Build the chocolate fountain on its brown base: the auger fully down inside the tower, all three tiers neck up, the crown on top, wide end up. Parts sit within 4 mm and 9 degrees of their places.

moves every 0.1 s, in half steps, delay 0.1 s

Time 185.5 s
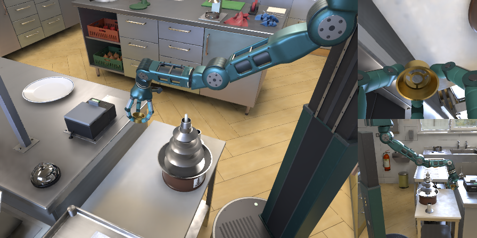C539 R458670466481595475516478404038t500471652i525514651m479512651e534603442

R500458500i490487495e500456500
R500464498i490487495m503497499e498456500
R500472498i490487495m503497499e498458500
R500484500t501511496i490487494e498472500
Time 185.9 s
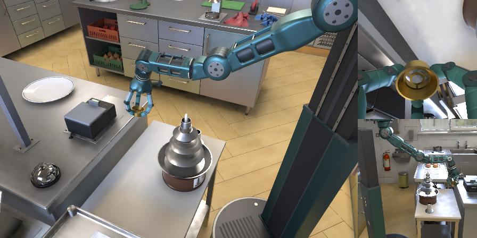C539 R458663466481595475516478404038t500471652i525514651m479512651e534594442

Ri489487494m503497499
Ri489487495m503497499
Rt501511496i490487495m503497499
Rt501511496i490487495m503497499
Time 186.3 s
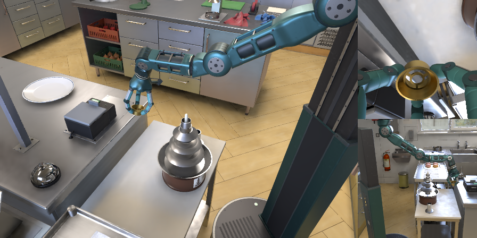C539 R458662466481595475516478404038t500471652i525514652m478513652e533593442

Rt501511496i490487495m503497499
R503494496t501511496i490487494m503497498
R512486492500496500500t501511496i490487494m503497498
R523474484502492498500t501511496i490487495m503497499
R537460474502484498500t501511496i490487495m503497499
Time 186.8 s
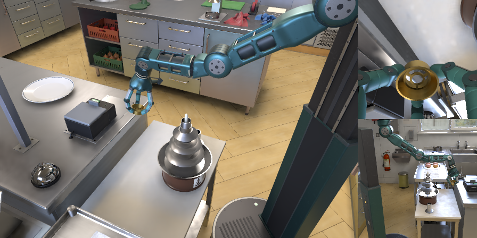C539 R461659465482595475519479404038t500471652i524514651m478512651e537597441

R549450466502476498500t501511496i490487495m503497499
R551448465505472497500t501511496i490487495m503497499
R545454467505474497500t501511496i490487495m503497499
R533466473503478496500t501511496i490487495m503497499
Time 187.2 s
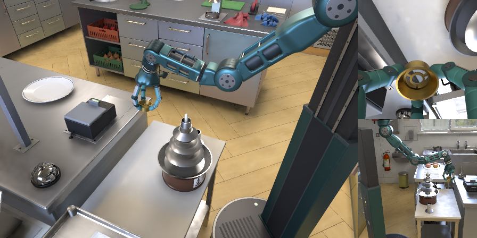C539 R470650458487596476533481408038t500471652i525514652m478513652e545606436

R526474478503480496500t501511496i490487495m503497499
R529470477503478496500t501511496i489487494m503497498
R536464472504472499500t501511496i489487494m503497498
R543460467506468499500t501511496i490487494m503497498
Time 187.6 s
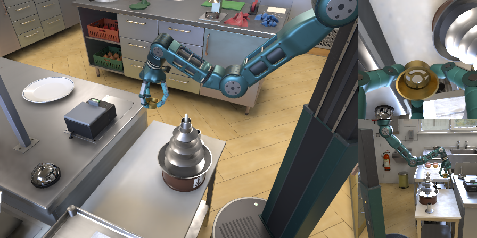C539 R478642452493597477550484415038t500471652i524514651m478512651e549610434

R548458462506466499500t501511496i490487494m503497499
R548458460507466497500t501511496i490487495m503497499
R550460460507466497500t501511496i491488495m503497499
R550464458506464499500t501511496i490488495m503497499
